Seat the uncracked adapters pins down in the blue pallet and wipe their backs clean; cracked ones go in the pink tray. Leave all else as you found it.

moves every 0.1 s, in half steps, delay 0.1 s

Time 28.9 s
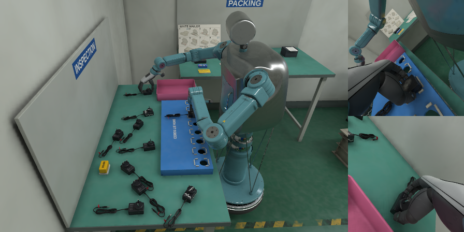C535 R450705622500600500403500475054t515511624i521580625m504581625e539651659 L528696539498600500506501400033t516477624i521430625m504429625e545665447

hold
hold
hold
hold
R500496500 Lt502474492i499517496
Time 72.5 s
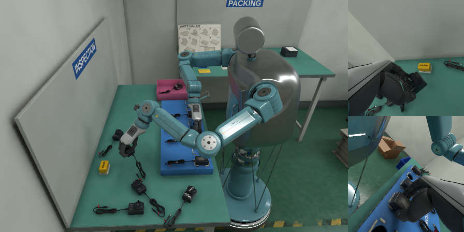C535 R530694501500600501505501400045t514517624i521576626m504578625e517636595 L451679444487598516566497575033t515477624i521429625m505428625e533653420

R468422505489512482500t501496500m500503500 L524452543537512529500
R444416507480518472500 L522456544537512529500
R428426509476524465500 L520458544537512529500
R420436510472526460500 L522458544537512529500
R415442509472528458500 L522458544535512530500
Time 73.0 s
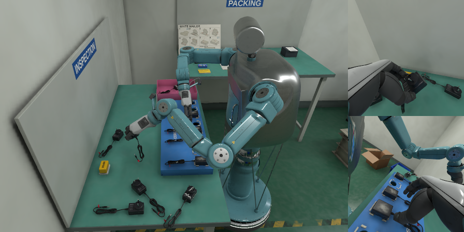C535 R516673502524595481485484402056t515511624i521582626m504582625e521632605 L456665458463577552577493564033t515477624i521429625m505428625e545661410

R415442509472528458500 L520458544536512532500
R418444510472528458500 L520458544538512531500
R420446510472528458500 L520458544537512529500e533532499
R422446509472530458500 L519460547535512530500e531534506
R422444509472530460500 L519460547536512532500e529540515
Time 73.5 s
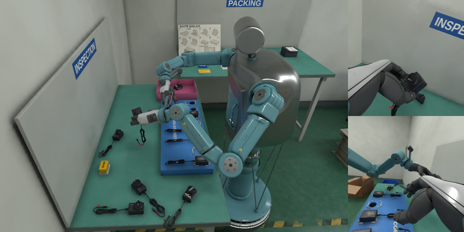C535 R495657503548572449452473416056t515511624i521582626m504582625e523639606 L461652471453543577585497553033t515477624i521429625m505428625e554670409

R422446509472528460500 L519460547538512531500
R422446509472528458500e496508487 L517460547535512530500
R424446509472528458500 L517462545535512530500
R424446509472528460500 L516464541532510526500
R425448506472528460500 L513472534527508522500t504473492i499518495m500509497
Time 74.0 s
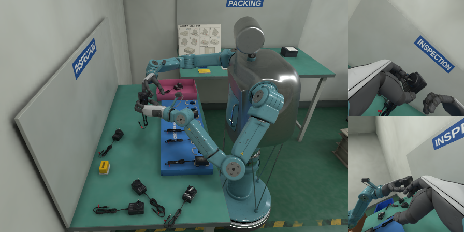C535 R476642504553539424426477437056t515511624i521582626m504582625e522641603 L466641483455507589589504545033t515477624i521429625m505428625e559679416

R432450496472528460500e494512479 L509480525519506516500
R453456472476526465500e493512475
R478470450482520474500e493506475 L501498502
R505486443490510486500
R516498454
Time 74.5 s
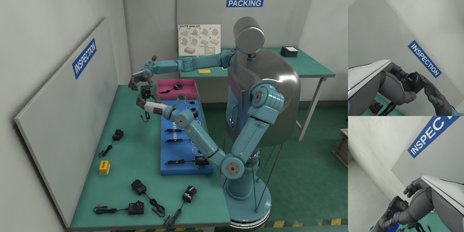C535 R464630496542507409410492458056t515511624i521582626m504582625e519644596 L468637487458493591590508542033t516477624i520429625m504428625e561684422

R512502476
hold
hold
R499502498499500498500t500503500i500498500m500498500
Rt500508500i500493500m500493500
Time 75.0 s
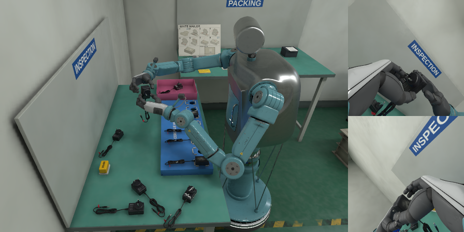C535 R465630493541506409410492458056t515511624i521582626m504582625e519644595 L468637487458494591590508542033t516477624i520429625m504428625e561684422

Rt500513500i500488500m500488500
Rt500512500i500488500m500488500
Rt500511500m500489500
Rt500499500i500498500m500499500
Rt501510497i499493498m500497498 Lt502479494i500514496m500506498
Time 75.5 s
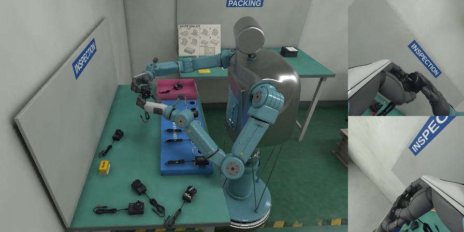C535 R465630492541506409409493458036t515521625i521571626m504571626e519644595 L468637487458494591590508542033t516477624i520429625m504428625e561684422

R501498498t502521494i499486496m500494497 L500498500t501493498i500505499m500502499
R501496498t503529491i499482494m500491496 L500496500t500501500i500499500m500499500
R500494500m500491497 L500494500t500501500i500499500m500499500
Rt502528491i500481494m500490497 Lt500501500i500498500m500498500
R500496500 L501496502t500502500i500498500m500497500
